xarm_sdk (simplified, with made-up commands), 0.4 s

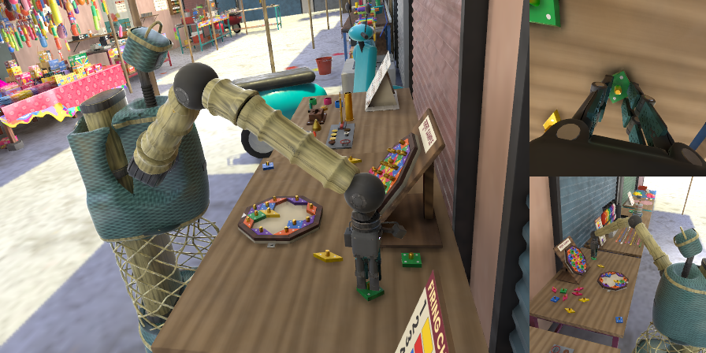R 732 -729 45, 0 0 -100, -31 -95 0, 26. Base. Camera 621 -1534 707, -11 91 -41, 99 5 -15
arm.set_servo_cartesian([731.9, -729.0, 45.1, -179.9, 0.2, -18.3])
arm.set_gripper_position(198)
base.move(0.0, 0.0, 0.0)

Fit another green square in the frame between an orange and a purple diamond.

arm.set_servo_cartesian([731.6, -729.4, 35.7, -179.9, 0.2, -18.1])
base.move(0.1, 0.0, 0.0)
